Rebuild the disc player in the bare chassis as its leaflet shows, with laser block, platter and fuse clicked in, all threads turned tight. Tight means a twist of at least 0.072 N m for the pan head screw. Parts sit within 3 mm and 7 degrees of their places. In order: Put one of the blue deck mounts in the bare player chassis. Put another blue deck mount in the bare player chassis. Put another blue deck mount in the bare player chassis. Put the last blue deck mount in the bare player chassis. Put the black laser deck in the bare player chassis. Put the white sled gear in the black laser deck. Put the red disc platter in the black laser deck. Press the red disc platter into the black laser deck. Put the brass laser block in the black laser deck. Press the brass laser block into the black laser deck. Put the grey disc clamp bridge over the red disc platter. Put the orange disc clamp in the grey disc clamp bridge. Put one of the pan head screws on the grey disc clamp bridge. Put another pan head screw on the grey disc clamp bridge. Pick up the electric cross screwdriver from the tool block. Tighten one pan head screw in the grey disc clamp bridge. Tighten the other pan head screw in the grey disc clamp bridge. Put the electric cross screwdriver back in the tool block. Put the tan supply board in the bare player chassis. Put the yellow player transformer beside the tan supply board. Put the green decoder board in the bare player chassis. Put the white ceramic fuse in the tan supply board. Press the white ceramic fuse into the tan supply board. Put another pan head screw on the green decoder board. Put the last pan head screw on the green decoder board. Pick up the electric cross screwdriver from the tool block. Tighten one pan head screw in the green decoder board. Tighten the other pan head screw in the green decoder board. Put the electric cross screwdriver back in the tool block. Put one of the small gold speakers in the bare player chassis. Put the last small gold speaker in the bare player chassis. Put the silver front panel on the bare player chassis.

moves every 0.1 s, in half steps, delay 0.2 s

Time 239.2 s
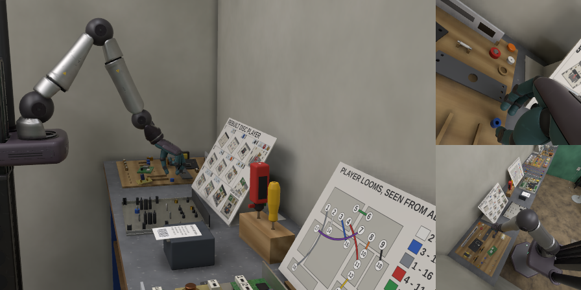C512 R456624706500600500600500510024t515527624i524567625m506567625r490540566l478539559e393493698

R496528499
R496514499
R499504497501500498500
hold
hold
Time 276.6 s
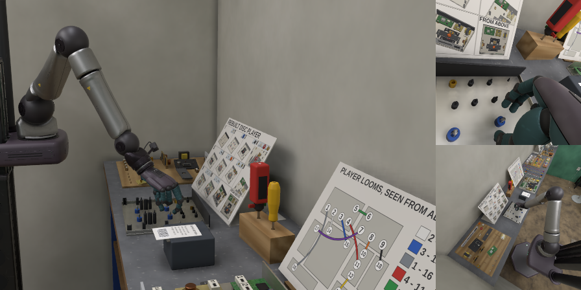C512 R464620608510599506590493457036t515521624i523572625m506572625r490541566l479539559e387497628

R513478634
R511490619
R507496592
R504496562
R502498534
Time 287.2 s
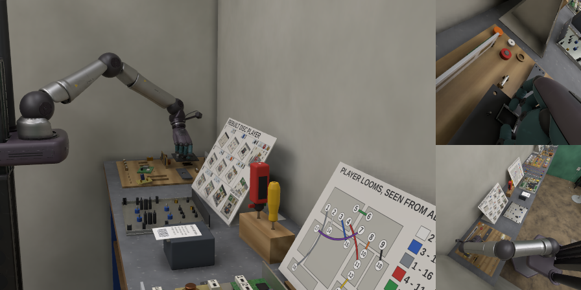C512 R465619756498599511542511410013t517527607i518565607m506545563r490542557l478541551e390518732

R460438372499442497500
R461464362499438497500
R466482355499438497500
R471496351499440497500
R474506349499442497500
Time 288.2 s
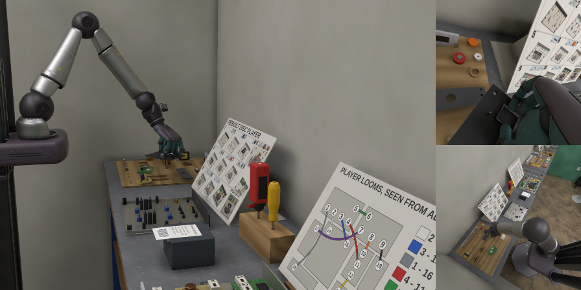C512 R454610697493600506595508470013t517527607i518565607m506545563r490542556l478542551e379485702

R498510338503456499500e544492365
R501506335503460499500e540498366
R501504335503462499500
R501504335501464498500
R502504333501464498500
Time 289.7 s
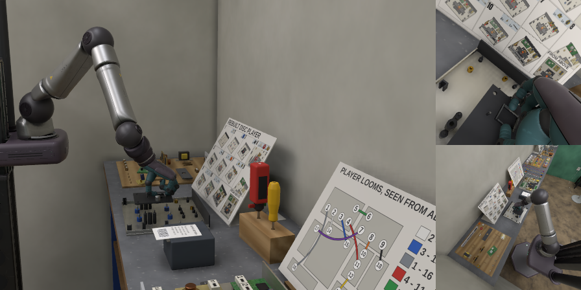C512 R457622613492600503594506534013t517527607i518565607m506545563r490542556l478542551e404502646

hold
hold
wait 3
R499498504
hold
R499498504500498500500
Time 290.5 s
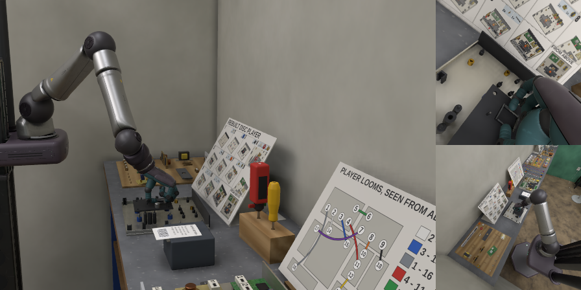C512 R457625613493600503594506534013t517527607i518565607m506545563r490542556l478542551e405504645

hold
hold
Ri502490496r500501499
hold
R497500501
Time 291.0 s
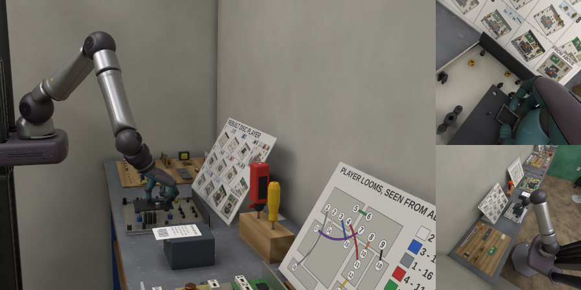C512 R457625613493600503594506535013t517527607i518565607m506545563r490542556l478542551e405504645

R499504502497498501500
R499508502496498501500
R501514503
R499516502
R497516501
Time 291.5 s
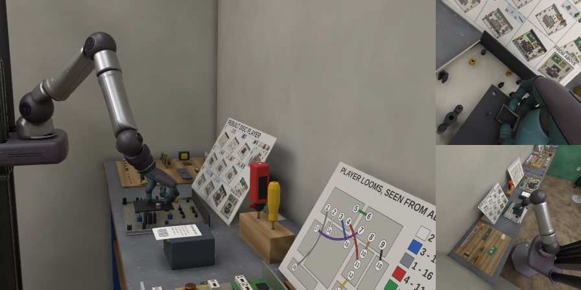C512 R457627613492600501593507535013t517527607i518565608m506545563r490543556l478542551e406505645

R497514501
R497518501
R497518501
hold
hold
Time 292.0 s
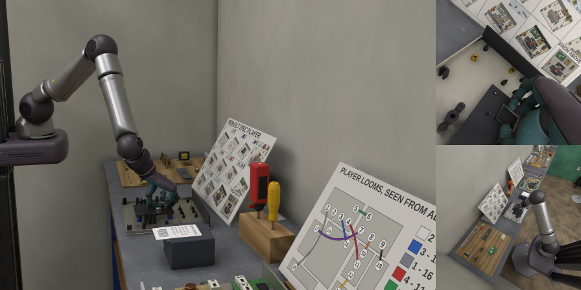C512 R457630613492600501593507535013t517527607i518565608m506545563r490543556l478542551e407507644

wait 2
Rt501506497i500495498
Rt500499500i500499500
Rt500498500i500502500
Rt499495500i500504500
R498500499t499494501i499506500m500499503r500499502l500499501
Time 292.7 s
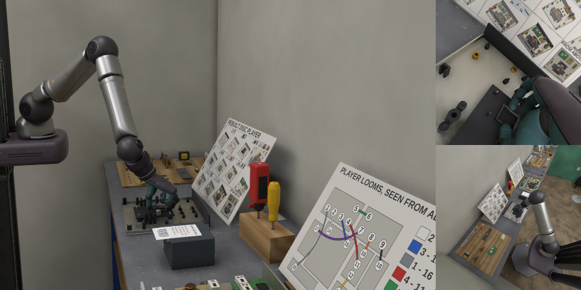C512 R457631613492600501593507535014t517526607i518566608m506545563r490543556l478542551e408508644

Rt500496500i499505500m500499506r500497503l500500503
Rt500500499m500500506r500498506l500499503
Ri499503500m500500506r500499504l501498506
Rm500500505
Ri499502501m500500504r500500502l500500503
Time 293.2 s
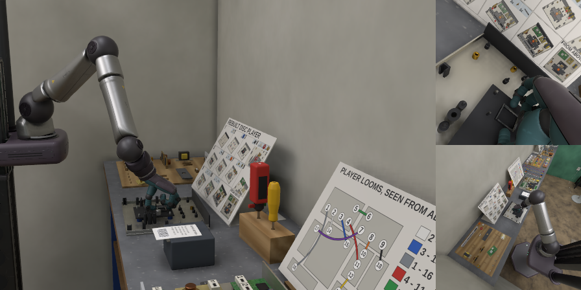C512 R457631613492600501593507535021t517522607i517571607m506544570r490540561l478540555e408508644

R497488501r500500502l500500502
R497470501r500500502e488482505
R499450504i500500501m500500501r500500502e481468515
R501434511i500499500r500500502e474458523
R504434541r500500502
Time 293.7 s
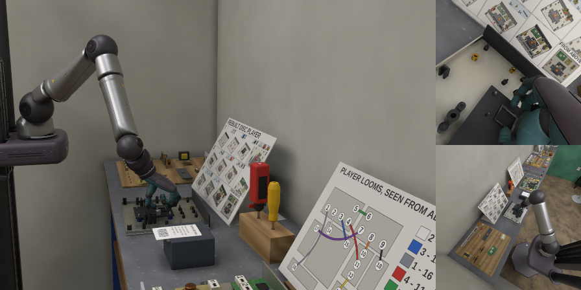C512 R457628613492600501593507535021t517522606i516573608m506544574r490540564l478539559e406505645

R508450588i500499499
R512470623
R511486638
R510494623
R506496594
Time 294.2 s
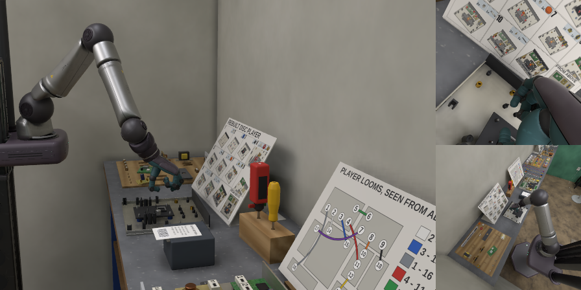C512 R460619633492600501593507535020t517522606i517572607m506544574r490540566l478539559e402496656

R504498562
R500498534
hold
R499498504
hold
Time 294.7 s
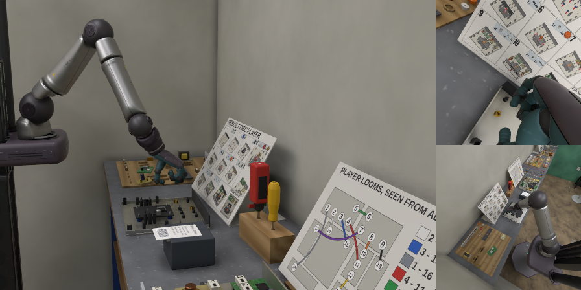C512 R460618643492600501593507535020t517522606i517572607m506544574r490540566l478539559e400494662

hold
hold
hold
R499500497
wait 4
Rt500500501i500501502
Rt501495509i500508511m499501512
Rt501483516i502520517m498513534
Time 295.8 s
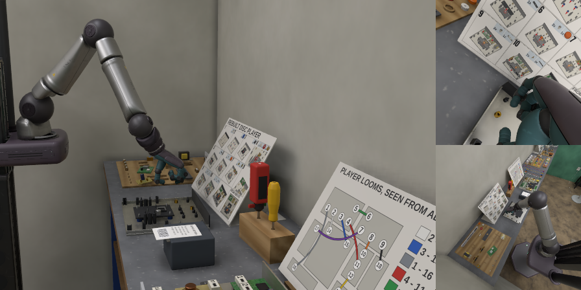C512 R461618643492600501593507535021t516522607i517572608m506544574r490540566l478539559e400494662

Rt501473515i503528513m499543547
Rt501472507i505523504m501557535
Rt498484501i506511499m502546514
Ri504504499m502524501
Rt498498499
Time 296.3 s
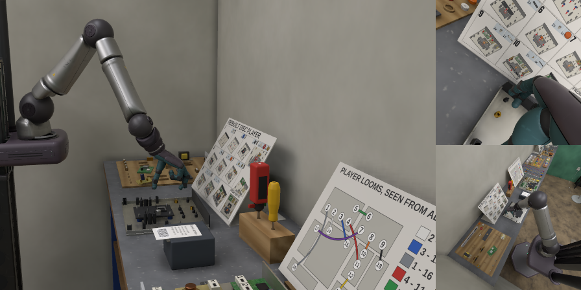C512 R461618643492600501593507535096t517490624i523605624m506601626r490540566l478539559e400494662

Rm500503500
hold
hold
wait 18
R497478510500502500500t499517502i500484502m500488500
R497458522500506500500
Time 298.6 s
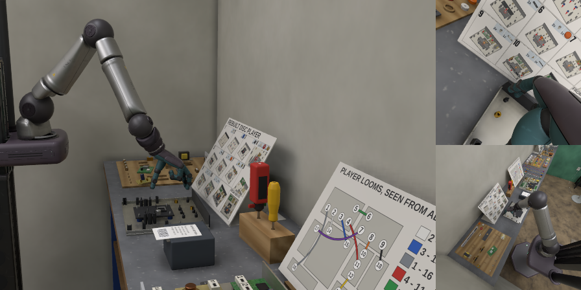C512 R461618643492600501593507535096t516488623i523606624m506607625r490540566l478539559e400494662

R499440556501514498500t500515501i500487501m500489500
R499438590501524498500t500510500i500491500m500488500
R500450621499534497500t500512500i500491500m500488500
R499466638499540497500t500513500i500492500m500488500e442460570
R500486647499544497500t500511500i500491500m500488500
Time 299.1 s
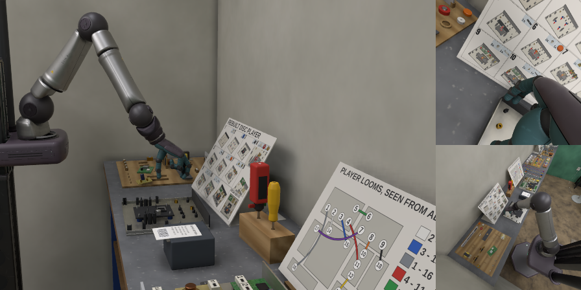C512 R461609655493600502597506524059t515511625i523584626m506586626r490540566l478539559e392486671

R502498647499548496500t500508500i500489500m500488500
R505512644499550497500t500501499i500498499m500498499
R508520641497554497500t501509498i500494499m500495499r500500498l501500499e493518609
R518524636497558497500t500502499m500497499r499500500l501500500
R530522631495562496500t501509498i500492499m500493499r500500498l500500499
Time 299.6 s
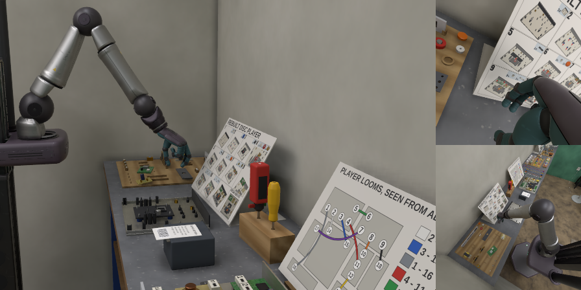C512 R462609684496600503599504491036t515523624i523574625m506574625r490540565l478539559e386484686

R547512617495564496500t500496501i500501500m500501501r500500501l500500501
R562500603497564497500t500504500i500498500m500498500r501500500l501500500
R580480586497562497500t499496502i500502501m500501501r500500501l500500501
R595464572496558499500r500500501
R606460556498546499500t500496500
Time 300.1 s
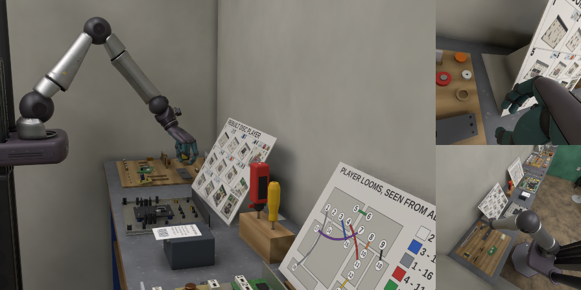C512 R475610709500600501584501446029t515526624i523570626m506570625r490540565l479539559e392493701

R606468542498534499500
R596498528500520500500
R579530516e562578509
R556566509
R535588503
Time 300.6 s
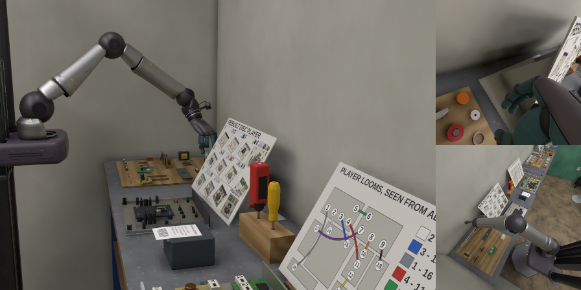C512 R495608717499600500572500430032t515523624i523570626m506570626r490540566l478539560e404507705

R516586501
R507568498
R501540498
hold
hold
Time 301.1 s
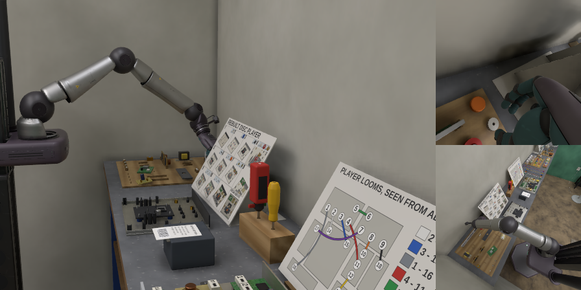C512 R498622717499600500572500430032t515523624i523570626m506570626r490540566l478539560e410518708

hold
R499500497
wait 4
R499498496
hold
hold
R497516497
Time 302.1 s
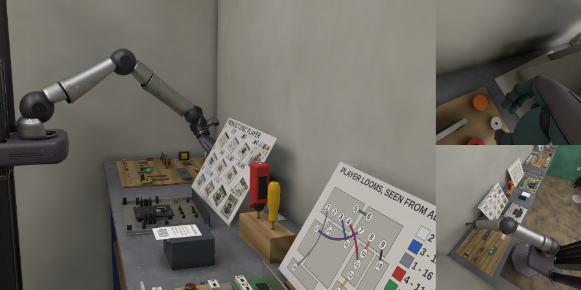C512 R498623717500600500572500430032t515523624i523570626m506570626r490540566l478539560e410519708

R494532498
R494542498
R496538499
hold
R499512497
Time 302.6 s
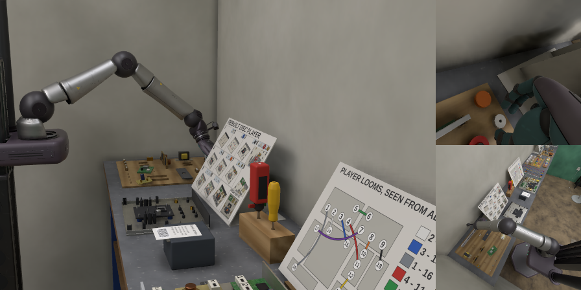C512 R498629717500600500572500430032t515523624i523570626m506570626r490540566l478539560e411522709

hold
hold
Rt500504501i500494500m500495500
hold
Rt500505500i500494500m500494500
Rt500506500i500493500m500494500
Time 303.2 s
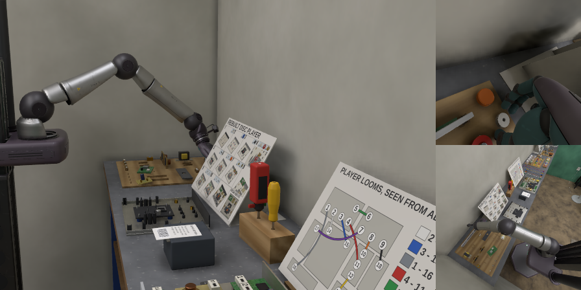C512 R498630717500600500572500430028t515525625i523568626m506567626r490540566l478539560e412523709

Rt500506500i500494500m500494500
Rt500506500i500493500m500494500
Rt500501499i500498499m500494499
Rt500505499i500496499m500498499
Rt501510497i499495498m500498498r500500499l501500499
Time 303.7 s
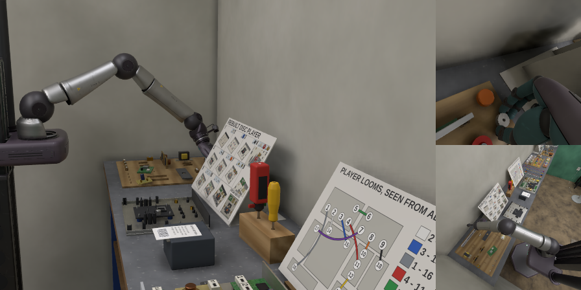C512 R498630717500600500572500430016t515529625i524560627m506559626r490540566l478539560e412523709

Rt501515496i499493498m500496498r500500497l501500497
Rt501515496i499492498m500495498
Ri499492497r500500497l501500497
Rr500500497
Rt502514496r500500497l500500498
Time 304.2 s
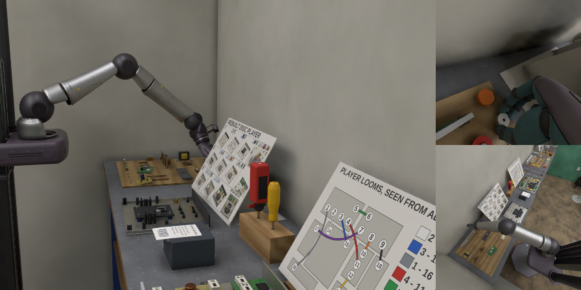C512 R498630717500600500572500430014t514531625i524559626m507559625r490540563l479539557e412523709

hold
Rt503513497r500500497l500500498
hold
R496492499m499494497r500501497l500501498
R494476500
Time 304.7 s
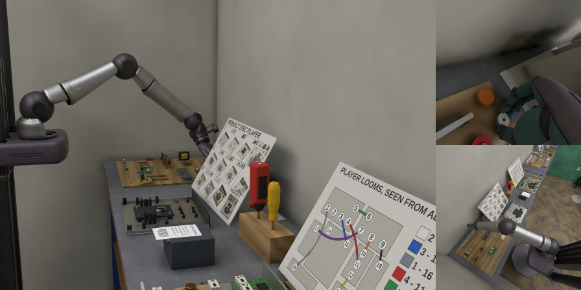C512 R498630717500600500572500430013t514531625i525559626m507559626r490540559l479539554e412523709

R481456507500494500500t503512497i498493498m499495498l500501498
R458436512500484500500t502510497i498494498m500497499r499501499l500501499e465432491
R432424510500472500500l500501499e446404485
R406414500500462500500r499502499e426380475
R395412475500454500500
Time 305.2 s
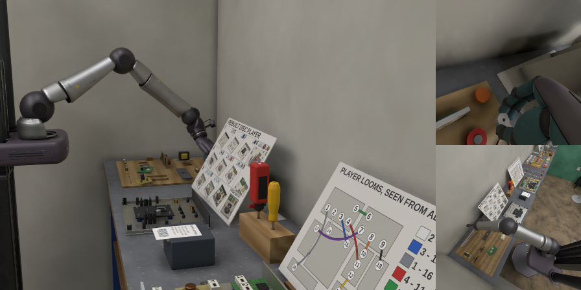C512 R493622719500600500576500435014t515530625i524560626m506559625r490541557l478541551e407513708

R393418446500448500500
R403432413500448500500t502512497i499493498
R416448386499448502500t502513497i499492498m500496498
R430462367499450502500t502514497m499495498
R444474357499450502500t501513496i498491497
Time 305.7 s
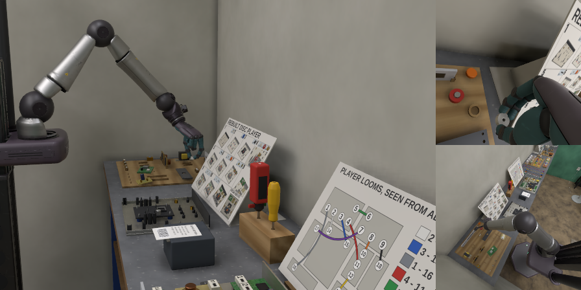C512 R472606705501600499595499468014t516531625i524560626m507559625r490543556l478542551e389489698

R455482350500452500500
R462490346502454501500m500495498
R466496341502456501500
R470502340500458500500
R473506339500460500500
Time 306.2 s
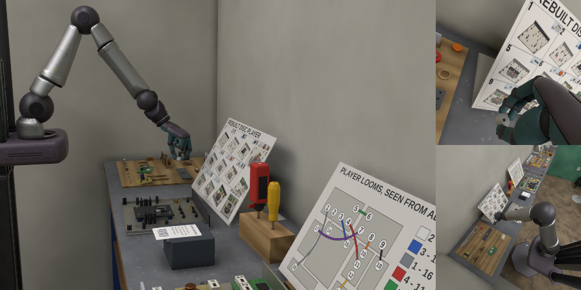C512 R464603678501600499600499498013t515531625i524560626m506558625r490543556l478542551e383481681

R474510341500460500500
R474514341500458500500
R472520340500458500500
R469526344500456500500e542542413
R465536351500454500500e544550405
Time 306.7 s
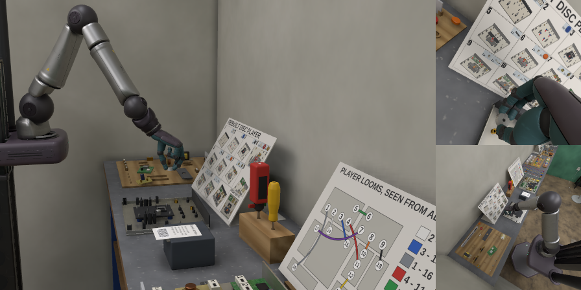C512 R459605646501600499596499527013t515531625i524560626m506558625r490543556l478542551e388484664

R463548371500456500500
R462562400500462500500
R470570436502472501500
R479566466
R490550486500492500500
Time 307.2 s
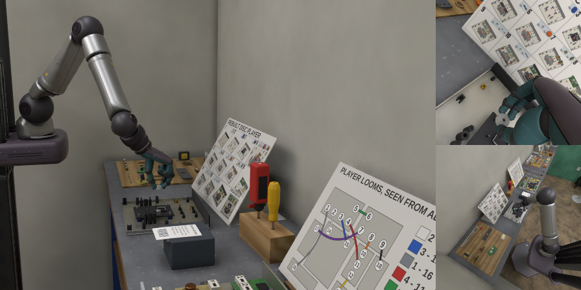C512 R453615621501600499585499553013t515531625i524560626m506558625r490543556l478542551e397495646

R495528496
hold
hold
hold
hold
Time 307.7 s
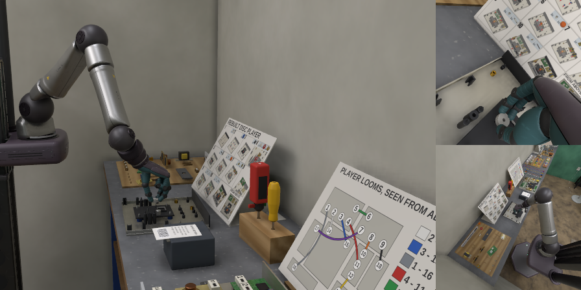C512 R452622620501600499583499556013t515531625i524560626m506558625r490543556l478542551e400499643

hold
hold
R499498504
hold
hold
R497500501
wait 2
R498500499504500501500
R498502499506500502500
R499506497506500502500
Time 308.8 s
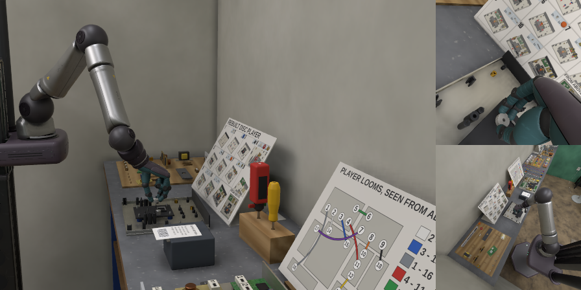C512 R452622620501600500583499556013t515531625i524560626m506558625r490543556l478542551e400499643

R500510500
R498512499
R497514501
R498516499
R497518501
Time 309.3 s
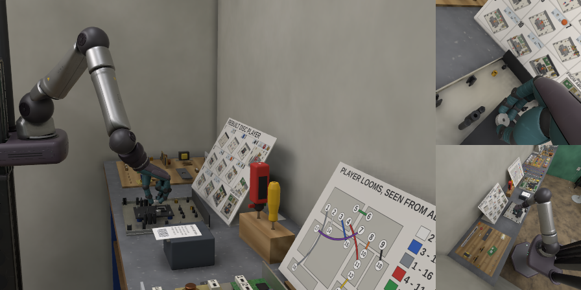C512 R452624620500600502583499556013t515531625i524560626m506558625r490543556l478542551e401501641

R497516501
hold
hold
hold
hold
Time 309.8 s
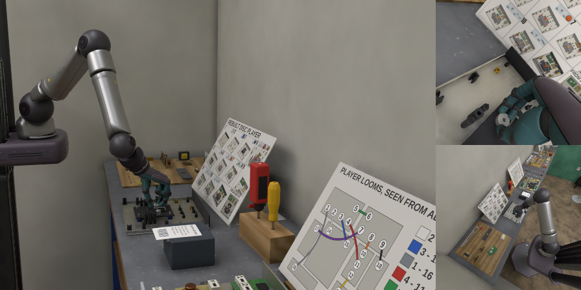C512 R452626620500600502583499556013t515531624i524560626m506558625r490543556l478542551e402503640

hold
Rt500507498i499495498m500498499
Rt500501500i500500501m500499500
Rt500498500i500502500m500502500
R498500499t500496500i500504500m500504500
Rt500490500i501513499m500512500r500499502l500499501
Rt500485500i500514499m500515500r501497503l500499503
